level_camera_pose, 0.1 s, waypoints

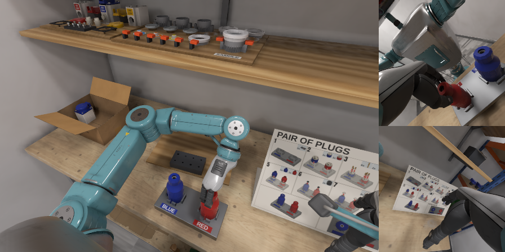R 267 327 121, 1 99 14, 80 -10 60, 96, tips 15 -12 123, 21 106 124, 4 106 125. L 65 520 291, 0 100 -1, 49 1 87, 36, tips 15 -20 124, 21 -72 125, 4 -71 125. Base. Camera 668, 0 65 76, 100 0 0
R567582280501599514580490560096t500500500i500500500m500500500 L516630323500600499549501587036t500500500i500500500m500500500 B500500500

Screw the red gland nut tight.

R567582280502599515580490559096 L516630323500600500521500598043t500504500i500495500m500495500
